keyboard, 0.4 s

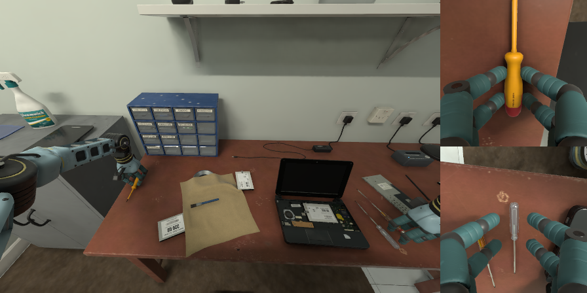R 579 513 194, 0 100 0, -100 0 -8, 30, tips 19 -23 131, 19 23 131, -19 24 131, -19 -23 131. L -384 563 443, 0 100 0, -100 0 2, 13, tips 19 14 130, 19 -15 131, -19 -17 131, -19 17 131. Base. Camera 580, 0 63 77, 100 0 0

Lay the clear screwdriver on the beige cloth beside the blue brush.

R> f1 L> x13
